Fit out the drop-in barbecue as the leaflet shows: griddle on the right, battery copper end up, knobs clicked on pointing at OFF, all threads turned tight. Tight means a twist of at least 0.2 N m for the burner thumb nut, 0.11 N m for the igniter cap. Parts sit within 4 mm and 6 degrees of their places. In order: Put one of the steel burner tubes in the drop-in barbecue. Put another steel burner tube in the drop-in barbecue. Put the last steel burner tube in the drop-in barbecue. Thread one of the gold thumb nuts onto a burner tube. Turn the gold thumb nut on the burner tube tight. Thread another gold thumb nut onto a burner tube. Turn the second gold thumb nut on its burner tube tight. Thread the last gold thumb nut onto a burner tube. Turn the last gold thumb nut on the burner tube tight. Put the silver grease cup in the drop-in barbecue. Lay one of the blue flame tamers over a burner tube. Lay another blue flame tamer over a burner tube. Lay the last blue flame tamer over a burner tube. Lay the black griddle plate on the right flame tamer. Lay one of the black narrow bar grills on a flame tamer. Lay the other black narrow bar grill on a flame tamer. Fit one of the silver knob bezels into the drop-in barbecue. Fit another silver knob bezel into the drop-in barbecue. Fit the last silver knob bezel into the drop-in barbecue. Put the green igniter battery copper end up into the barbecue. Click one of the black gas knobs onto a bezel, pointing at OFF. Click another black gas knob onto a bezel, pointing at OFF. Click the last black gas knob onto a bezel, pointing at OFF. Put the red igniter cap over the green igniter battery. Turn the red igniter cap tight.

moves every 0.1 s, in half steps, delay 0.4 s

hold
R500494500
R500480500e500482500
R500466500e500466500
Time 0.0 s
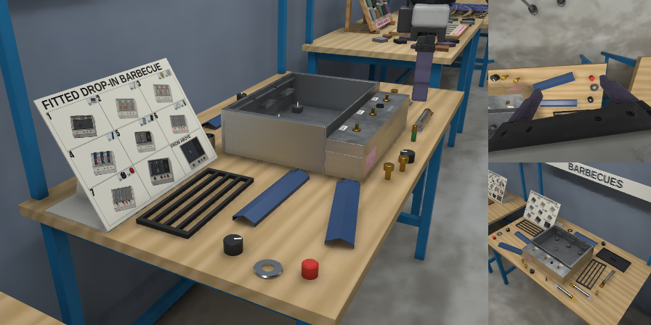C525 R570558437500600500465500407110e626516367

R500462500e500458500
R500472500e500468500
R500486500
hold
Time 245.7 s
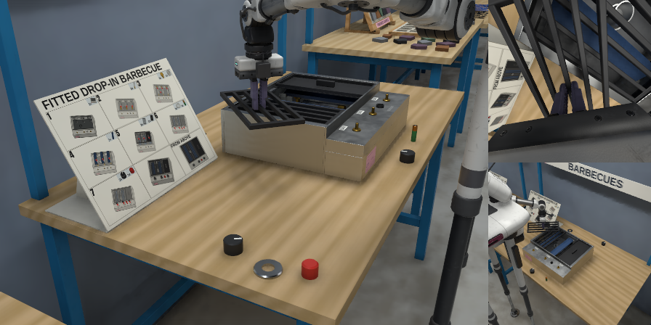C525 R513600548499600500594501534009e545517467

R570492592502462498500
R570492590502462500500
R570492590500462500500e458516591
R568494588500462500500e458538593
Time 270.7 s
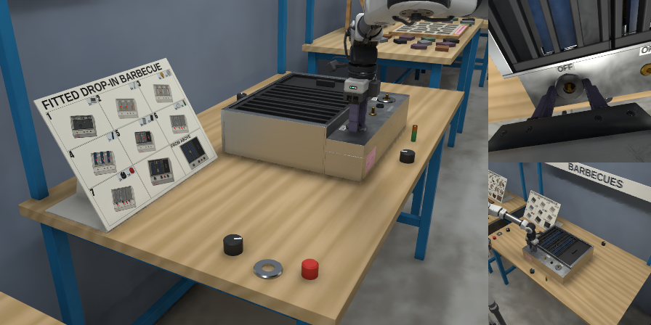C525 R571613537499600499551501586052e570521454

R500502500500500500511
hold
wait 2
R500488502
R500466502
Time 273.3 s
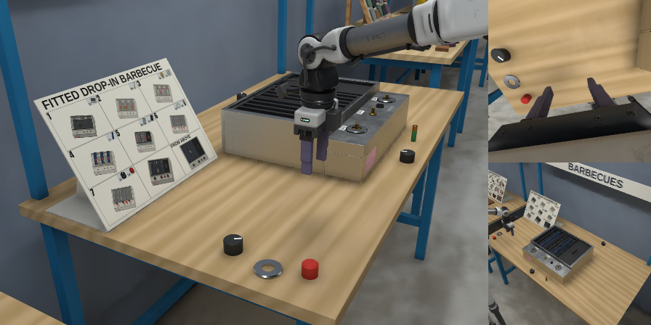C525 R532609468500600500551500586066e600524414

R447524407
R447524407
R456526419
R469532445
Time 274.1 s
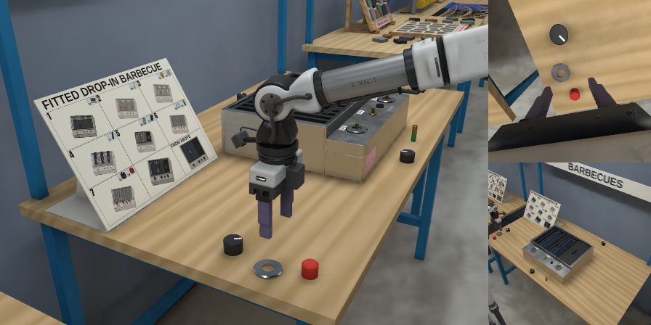C525 R511620431500600500551500586069e596537414

hold
hold
R498520502
R498544502
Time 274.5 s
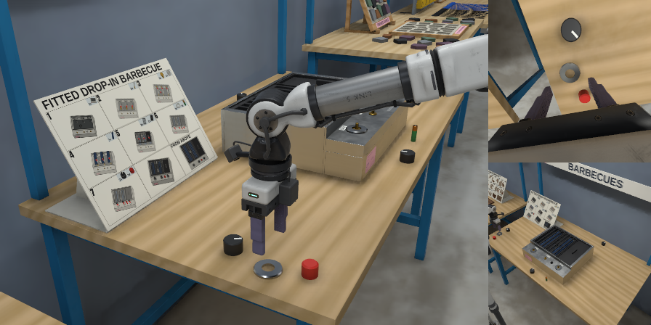C525 R509622428499600500551501586069e596538415

R498564504502500498500
R498568504
R498558504
R500540500
R500520500
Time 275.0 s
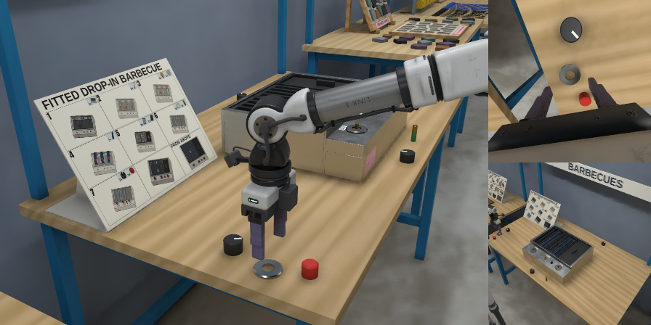C525 R509628429499600500551501586069e594543416

hold
R500508500500500500460
R500508500500500500460
R500508500500500500460
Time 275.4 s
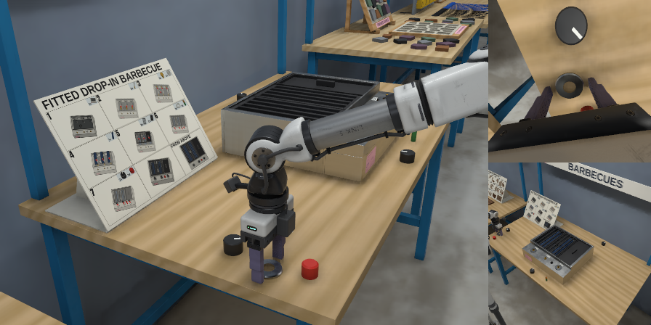C525 R509638429500600500551500586069e593548417

hold
hold
R500508500500500500460
R502508502500500500490
R502508502500500500490
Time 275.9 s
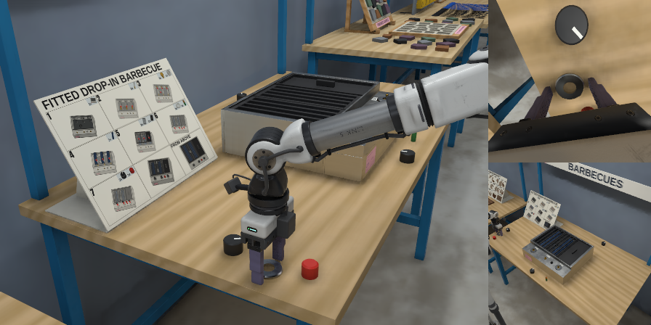C525 R509638429500600500551500586062e593548417

R502508502500500500490
hold
hold
hold
hold
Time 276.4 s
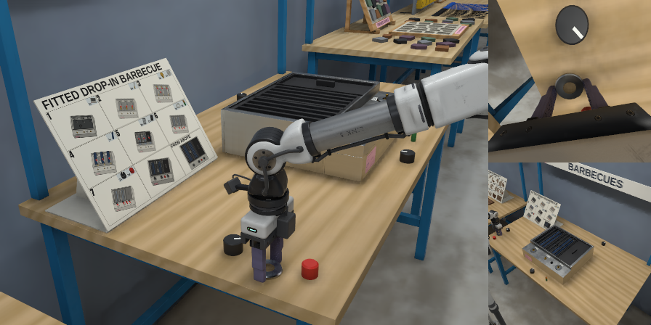C525 R509638429499600500551500586053e593548417

R502484504
R508460514
R525448545
R544456577
R553464593e520462485
R555466597e512468492
R557464599e508468496
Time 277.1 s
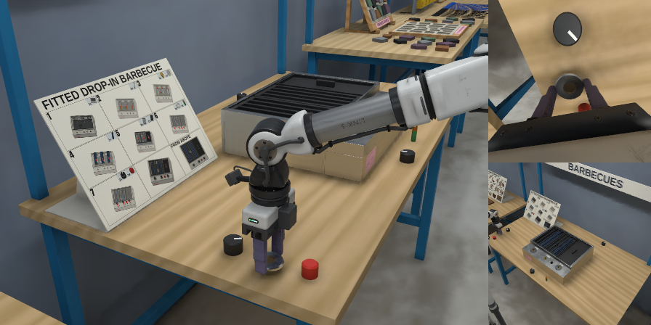C525 R511632433499600500551500586053e595543415

R555462599
R557466599
R555468599
R555466599
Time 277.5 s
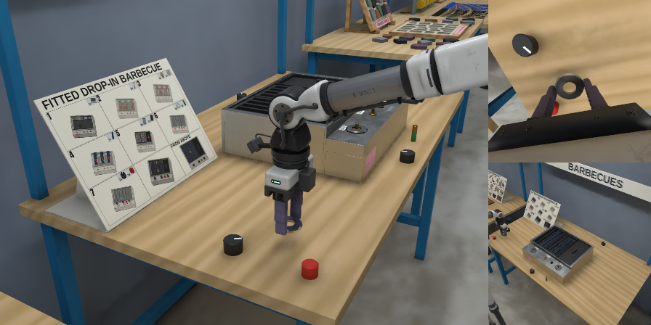C525 R522625453499600500551501586053e598535413

R555466599
R557466597
R557468599
R555466597
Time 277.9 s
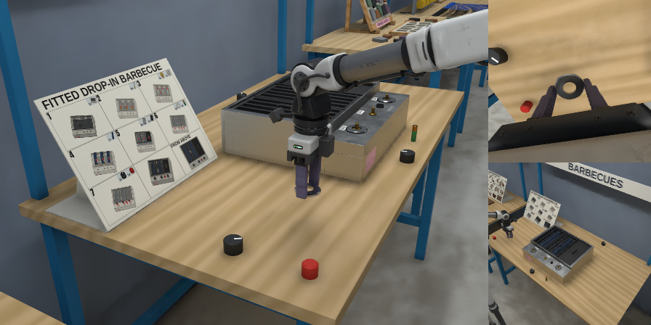C525 R534618474500600500551500586053e596528415

R557466599
R557466599
R557468599
R555470597
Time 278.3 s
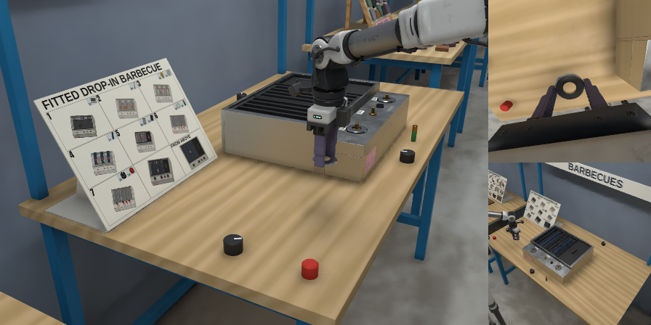C525 R546611494500600500551500586053e591523421

R557472597
R557478599
R557484601e454498579
R559490602e456500583
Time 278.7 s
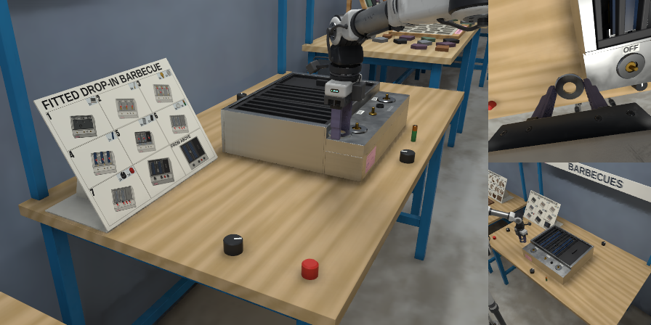C525 R558604515500600500551500586053e583518432

R559494602e458502593
R559496602
R559498600
R559500600
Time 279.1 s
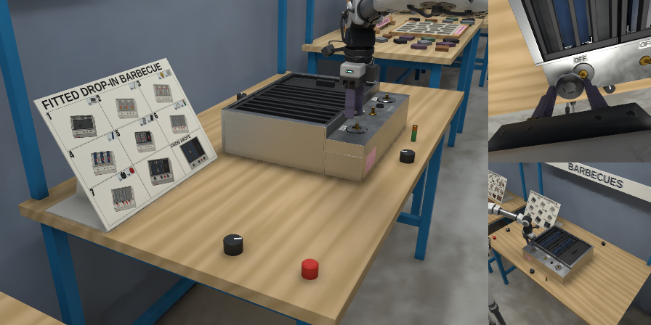C525 R570600536500600500551500586053e573517449

R555504595
R540520571
R525536541
R510528518
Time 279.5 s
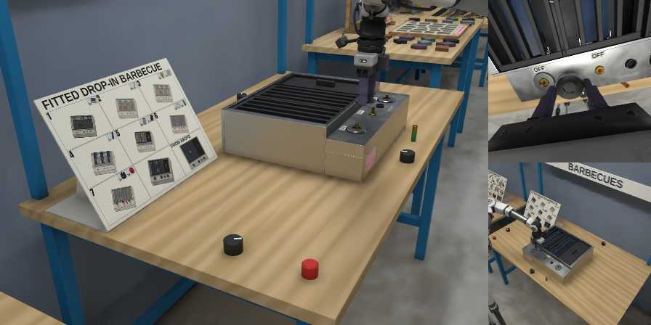C525 R582600557500600499551501586053e566517472

hold
hold
hold
hold
